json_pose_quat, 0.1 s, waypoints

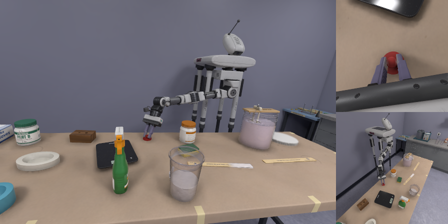R 650 -708 26, 47 -33 -82, -58 -81 0, 21. Base. Camera 1499 -727 421, -95 15 -28, 14 99 6
{"arm": {"position": [0.650, -0.708, 0.026], "rotation": [0.090, 0.908, -0.292, 0.286], "gripper": 0.021}, "base": [0.000, 0.000, 0.000]}

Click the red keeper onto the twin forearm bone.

{"arm": {"position": [0.649, -0.708, 0.042], "rotation": [0.090, 0.911, -0.287, 0.283], "gripper": 0.000}}
